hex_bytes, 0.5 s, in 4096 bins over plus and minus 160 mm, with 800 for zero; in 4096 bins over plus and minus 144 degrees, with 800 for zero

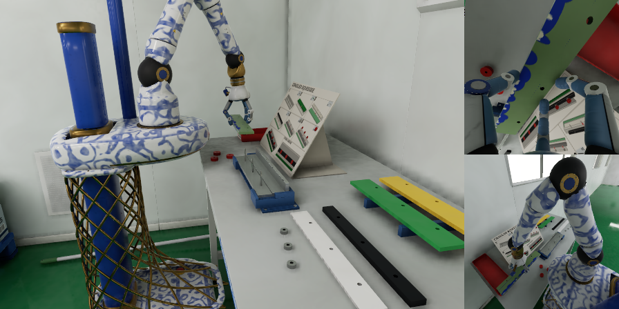R 32 289 1365, 9 100 1, 99 -9 13, 58, tips 0 -47 145, 25 20 142, -25 20 142. Base. Camera 406, -1 30 95, 100 4 0

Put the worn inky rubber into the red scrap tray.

98B9308237F87D4970B2B8008008008008008008008008008007FC800
